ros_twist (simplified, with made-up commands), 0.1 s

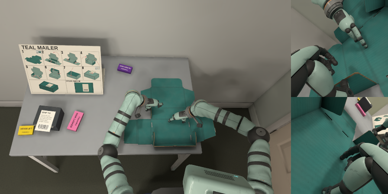R 556 -37 793, 0 -1 -100, 8 100 -1, 45, tips 11 1 104, 13 82 104, 5 36 62. L 613 99 846, 5 -16 -99, -24 96 -17, 23, tips 14 -16 89, 13 -68 91, 5 -37 62. Base. Camera 79 243 1974, 47 -8 -88, -3 -100 7

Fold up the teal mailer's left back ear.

right_twist: {linear: {x: 0.000, y: 0.000, z: 0.000}, angular: {x: 0.00, y: 0.00, z: 0.00}}
right_gripper: {position: 0.043}
right_thumb: {thumb_x: 0.000, thumb_y: 0.000, thumb_z: 0.000}
right_index: {index_x: 0.000, index_y: 0.000, index_z: 0.000}
right_middle: {middle_x: 0.000, middle_y: 0.000, middle_z: 0.000}
left_twist: {linear: {x: 0.006, y: -0.105, z: -0.021}, angular: {x: 0.00, y: 0.00, z: 0.00}}
left_gripper: {position: 0.025}
left_thumb: {thumb_x: -0.002, thumb_y: 0.015, thumb_z: 0.011}
left_index: {index_x: 0.000, index_y: 0.000, index_z: 0.000}
left_middle: {middle_x: 0.000, middle_y: 0.000, middle_z: 0.000}
cmd_vel: {linear: {x: 0.000, y: 0.000}, angular: {z: 0.00}}
